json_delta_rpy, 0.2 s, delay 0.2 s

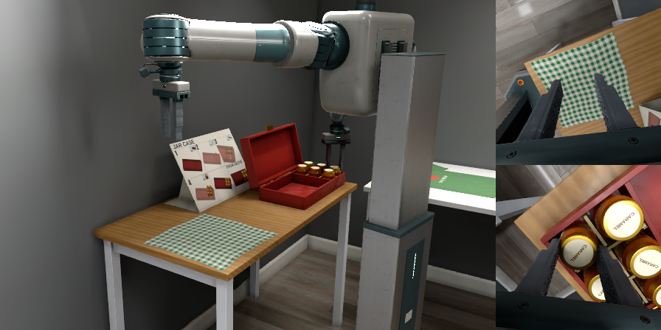R 486 -551 87, 0 0 -100, 56 83 0, 52. L 428 451 396, 0 0 -100, 100 -3 0, 46. Base. Camera -736 1334 700, 66 -70 -26, -72 -69 1

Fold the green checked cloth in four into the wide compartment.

{"right": {"position": {"x": 0.2, "y": 6.2, "z": 20.3}, "rotation": {"roll": 0.0, "pitch": 0.1, "yaw": -0.2}, "grip": 0.48}, "left": {"position": {"x": -2.0, "y": -2.0, "z": -46.3}, "rotation": {"roll": 0.1, "pitch": 0.1, "yaw": 2.5}}}
